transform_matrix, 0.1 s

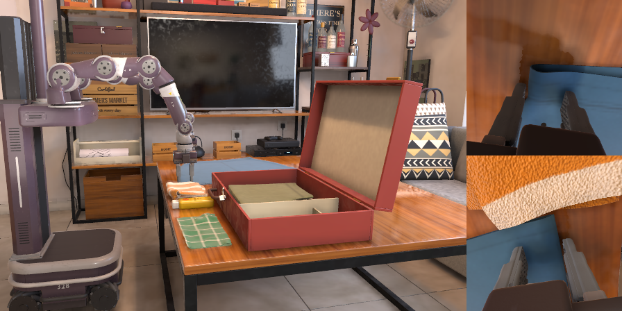R 513 -201 21, 0 0 -100, -100 -2 0, 43. L 571 213 19, -1 0 -100, 100 0 -1, 43. Base. Camera 344 -1824 423, 22 96 -18, 97 -23 0
right matrix: 0.024 -1.000 -0.003 0.513 -1.000 -0.024 0.001 -0.201 -0.001 0.003 -1.000 0.021; gripper: 0.043
left matrix: 0.000 1.000 -0.011 0.571 1.000 -0.001 -0.003 0.213 -0.003 -0.011 -1.000 0.019; gripper: 0.043
base: 0.000 0.000 0.000

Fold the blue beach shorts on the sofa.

right matrix: 0.024 -1.000 -0.001 0.513 -1.000 -0.024 0.001 -0.201 -0.001 0.001 -1.000 0.015
left matrix: 0.001 1.000 -0.008 0.572 1.000 -0.001 -0.003 0.213 -0.003 -0.008 -1.000 0.014
